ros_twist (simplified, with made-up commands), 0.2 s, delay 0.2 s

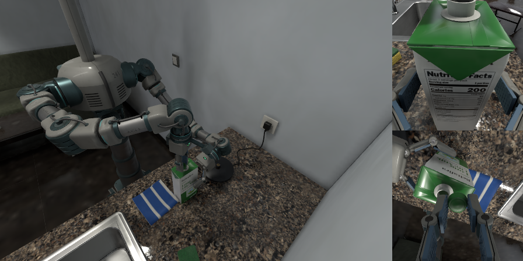R 568 41 241, 0 -1 -100, 39 -92 1, 26. L 556 68 118, -8 -96 -25, -100 8 0, 92. Base. Camera 886 -209 735, -54 54 -64, 69 72 2

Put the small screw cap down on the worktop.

right_twist: {linear: {x: 0.108, y: -0.192, z: -0.047}, angular: {x: 0.01, y: 0.01, z: -0.18}}
right_gripper: {position: 0.000}
left_twist: {linear: {x: 0.000, y: 0.031, z: 0.008}, angular: {x: 0.00, y: 0.00, z: 0.00}}
left_gripper: {position: 0.096}
cmd_vel: {linear: {x: 0.000, y: 0.000}, angular: {z: 0.00}}
